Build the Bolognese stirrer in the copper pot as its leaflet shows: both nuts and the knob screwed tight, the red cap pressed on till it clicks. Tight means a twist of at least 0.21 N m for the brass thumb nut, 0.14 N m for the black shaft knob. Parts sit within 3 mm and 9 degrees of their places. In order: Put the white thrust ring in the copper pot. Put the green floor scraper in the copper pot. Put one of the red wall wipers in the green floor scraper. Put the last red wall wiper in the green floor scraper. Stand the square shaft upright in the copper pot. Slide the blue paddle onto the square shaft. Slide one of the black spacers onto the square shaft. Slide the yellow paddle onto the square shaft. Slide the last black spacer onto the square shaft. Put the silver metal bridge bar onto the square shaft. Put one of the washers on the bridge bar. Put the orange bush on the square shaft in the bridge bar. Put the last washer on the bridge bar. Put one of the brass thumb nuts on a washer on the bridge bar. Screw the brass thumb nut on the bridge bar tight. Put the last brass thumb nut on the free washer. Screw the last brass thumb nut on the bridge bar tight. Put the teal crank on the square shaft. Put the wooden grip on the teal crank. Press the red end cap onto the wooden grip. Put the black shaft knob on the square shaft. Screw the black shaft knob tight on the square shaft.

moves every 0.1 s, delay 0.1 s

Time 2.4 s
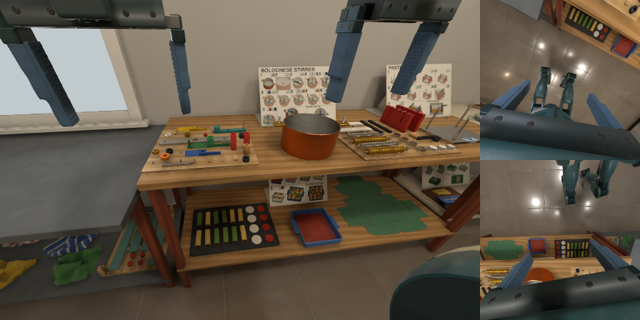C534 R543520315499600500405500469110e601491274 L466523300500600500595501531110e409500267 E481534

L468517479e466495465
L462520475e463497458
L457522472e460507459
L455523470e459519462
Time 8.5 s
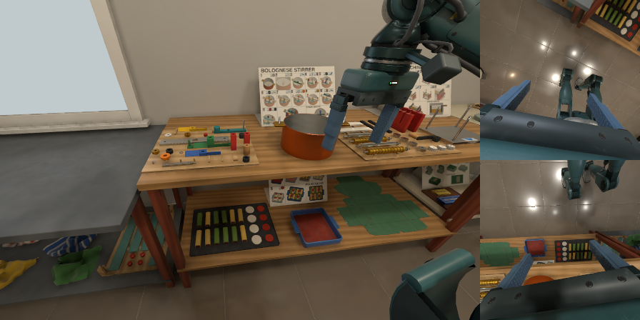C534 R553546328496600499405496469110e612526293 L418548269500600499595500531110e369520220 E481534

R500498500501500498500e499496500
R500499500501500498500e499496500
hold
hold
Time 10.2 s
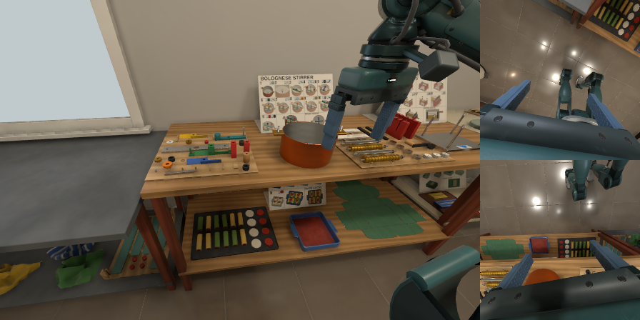C534 R553546328499600500405499469110e611523293 L418548269500600499595500531110e369520220 E481534

B505498507
B513495519
B522491533
B530489545
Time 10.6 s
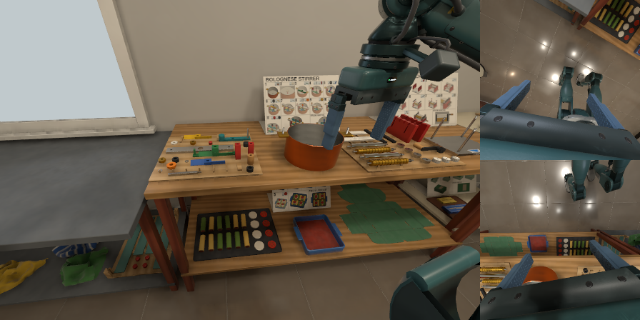C534 R553545328499600500405499469110e612523291 L418548269500600500595500531110e368520221 E481534

B538486555
B544485564
B549483571
B552483576
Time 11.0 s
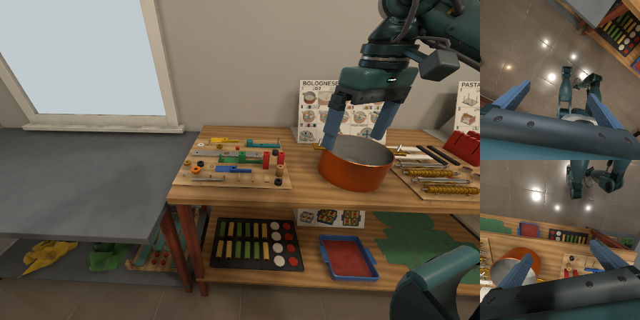C534 R553546328499600500405499469110e613523287 L418548269500600500595500531110e368520221 E481534

B553482578
B553483578
B551483575
B548484571
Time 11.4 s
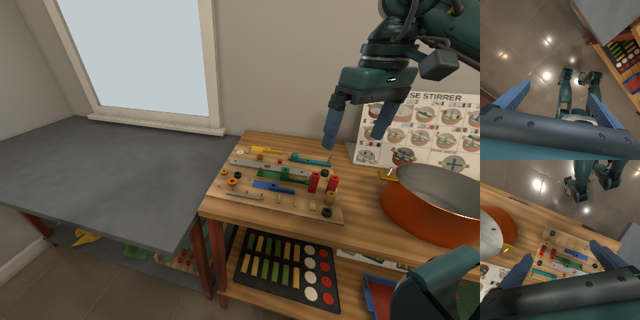C534 R553546328499600500405499469110e613523287 L418548269500600499595500531110e368520221 E481534

B543485564
B537487555
B530489545
B522492533
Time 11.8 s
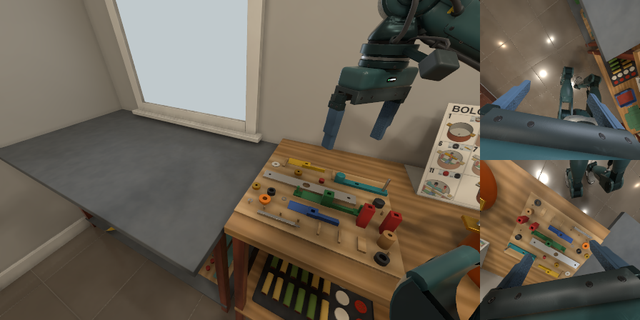C534 R553546328500600500405499469110e612523289 L418548269500600499595500531110e369520221 E481534

B513495519
hold
hold
hold
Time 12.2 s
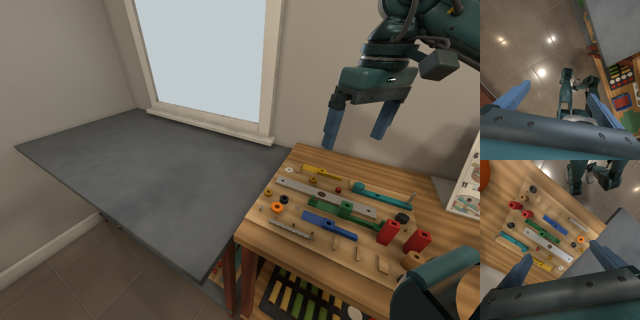C534 R553546328500600500405500469110e611523293 L418548269500600499595500531110e369520220 E481534

hold
hold
E496500
E476501
E445503
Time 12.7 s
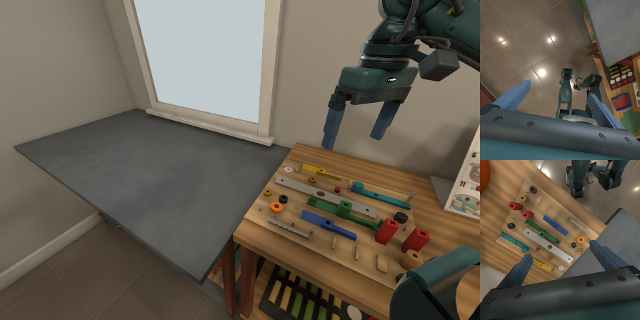C534 R553546328499600500405499469110e611523293 L418548269500600499595500532110e369520220 E481534

E411505
E389506
E386506
E403505
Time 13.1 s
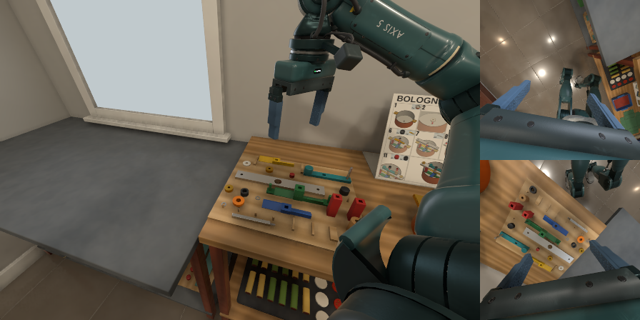C535 R520545340499600500418499442110e586523324 L409548244500600499581500558110e376520182 E464535

E437504
hold
hold
hold
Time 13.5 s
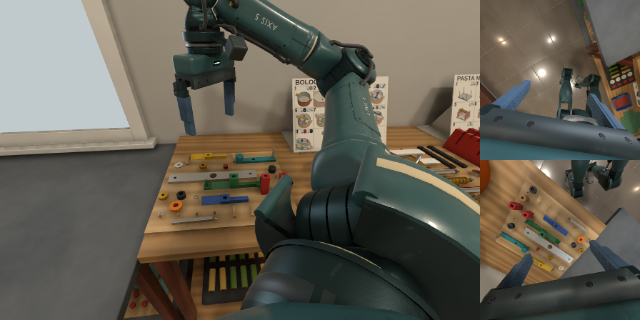C536 R482545341500600500442499419110e550523348 L409547214500600499558500582110e398519145 E445536

hold
hold
hold
R495506505500503500460
R489512511500508500460
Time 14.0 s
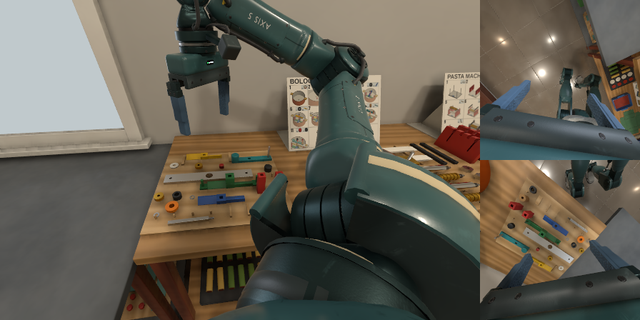C536 R480545341499600500443499418109e548523348 L409547213500600499557500582110e399519144 E444536

R483520518500517500460
R479524523500525500460
R475529526500535500465
R473532528501542500500e484498503
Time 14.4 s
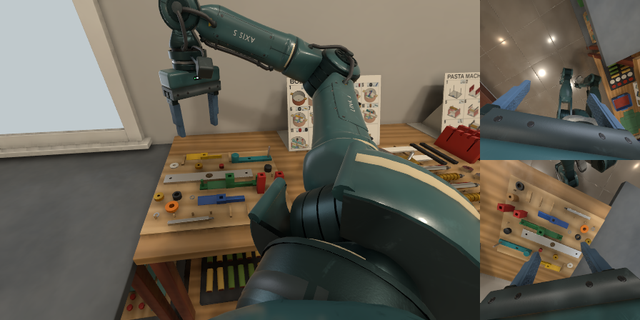C536 R473554349500600499422499438073e545524350 L409547213500600499557500582110e399519144 E444536

R473532529501546500500
R474530528501547500500
R475529526501547500500
R475528526501548500500
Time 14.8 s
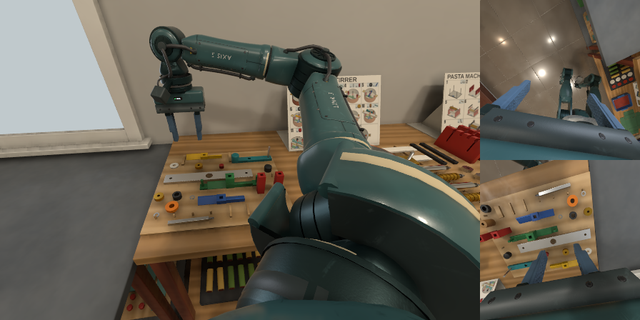C536 R462567361500600500400500499052e537523351 L409547213500600499557500582110e399519144 E444536

R475528526501548501500
R475529526501547501500e473501501
R475530526501547500500
R474530527501545500500
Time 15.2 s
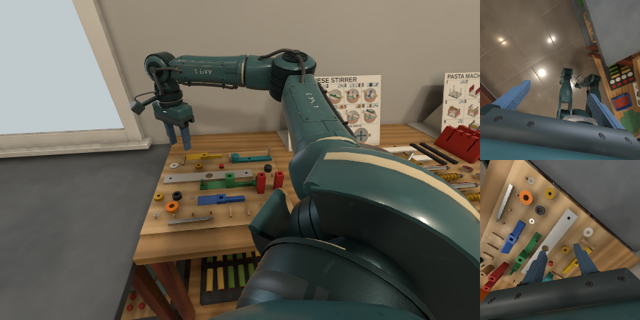C536 R451579371500600500422501563052e526524352 L409547212500600499557500582110e399519144 E444536

R475530526501541500500
R476528524501535501500
R479525521501527501500
R483521517501519501500
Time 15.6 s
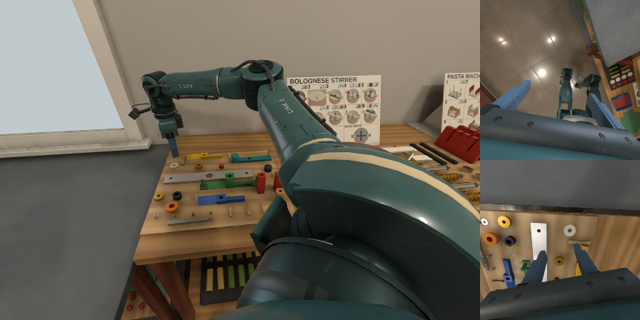C536 R442592382501600500467501594052e511528352 L409547212500600499557500582110e399519144 E444536

R488516512501512501500
R491511508500506501500
R495506504
hold
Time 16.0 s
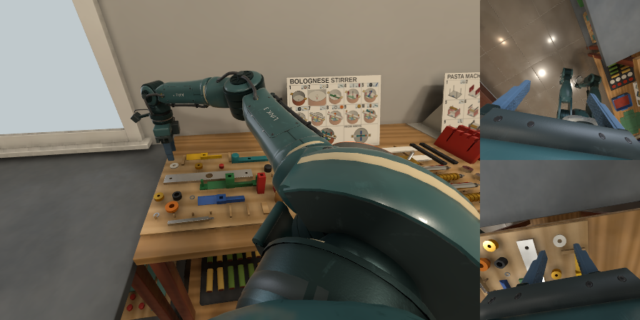C536 R437598387500600499482501598052e502533350 L409547212500600499557500582110e399519144 E444536

R500500500501500500500
hold
hold
R500507500500500500494
